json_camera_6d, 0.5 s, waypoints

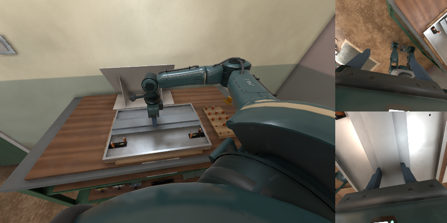R -67 45 567, 0 75 66, -15 -66 74, 51. L -385 87 73, 0 74 67, 78 -42 47, 110. Base. Head -39 42. Camera 485, 0 -74 -67
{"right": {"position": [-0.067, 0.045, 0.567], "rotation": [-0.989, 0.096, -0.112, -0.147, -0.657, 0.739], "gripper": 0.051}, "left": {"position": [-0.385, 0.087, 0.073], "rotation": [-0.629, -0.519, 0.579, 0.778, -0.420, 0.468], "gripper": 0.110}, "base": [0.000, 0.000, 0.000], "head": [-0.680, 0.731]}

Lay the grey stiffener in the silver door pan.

{"right": {"position": [-0.068, 0.066, 0.587], "rotation": [-0.990, 0.093, -0.111, -0.144, -0.659, 0.738], "gripper": 0.041}, "left": {"position": [-0.385, 0.087, 0.073], "rotation": [-0.629, -0.520, 0.579, 0.778, -0.420, 0.468], "gripper": 0.110}, "base": [0.000, 0.000, 0.000], "head": [-0.678, 0.729]}
